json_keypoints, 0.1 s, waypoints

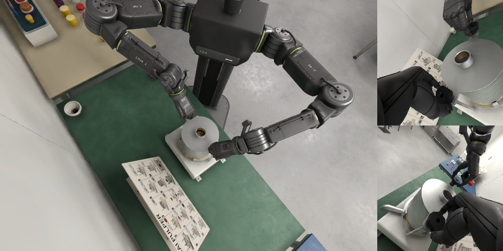R 408 -49 1026, -2 -2 -100, 56 83 -3, 18, tips 9 18 104, 13 60 105, 5 37 56, -8 33 51, -18 33 46. L 525 114 1027, 0 2 -100, -36 93 2, 19, tips 14 -17 104, 12 -61 105, 5 -36 57, -8 -34 51, -17 -33 46. Base. Camera 775 12 1844, -36 -4 -93, -30 95 7
{"right": {"points": [410.4, -47.1, 1145.6, 397.5, -65.0, 1026.2, 418.8, -33.5, 1025.2], "thumb": [8.5, 17.8, 103.7], "index": [12.7, 60.2, 104.9], "middle": [5.4, 36.7, 56.2], "ring": [-8.0, 33.5, 50.9], "little": [-17.6, 33.3, 45.7]}, "left": {"points": [525.1, 112.3, 1147.5, 517.7, 132.3, 1027.8, 531.7, 96.0, 1027.2], "thumb": [14.1, -17.3, 104.5], "index": [11.7, -61.3, 105.3], "middle": [5.5, -36.4, 56.7], "ring": [-8.1, -33.5, 51.3], "little": [-17.4, -33.4, 46.2]}, "base": [0.0, 0.0, 0.000]}

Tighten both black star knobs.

{"right": {"points": [407.3, -47.3, 1146.8, 396.5, -51.9, 1026.8, 418.7, -42.2, 1026.9], "thumb": [16.4, 33.8, 99.7], "index": [14.7, 45.1, 100.9], "middle": [5.4, 36.7, 53.3], "ring": [-8.0, 34.4, 48.3], "little": [-17.6, 34.3, 43.2]}, "left": {"points": [524.4, 113.4, 1148.9, 526.4, 125.2, 1028.9, 521.7, 101.5, 1028.9], "thumb": [13.4, -34.6, 99.7], "index": [15.0, -40.6, 99.5], "middle": [5.5, -36.4, 53.8], "ring": [-8.1, -33.5, 48.7], "little": [-17.8, -33.4, 43.6]}, "base": [0.0, 0.1, 0.000]}
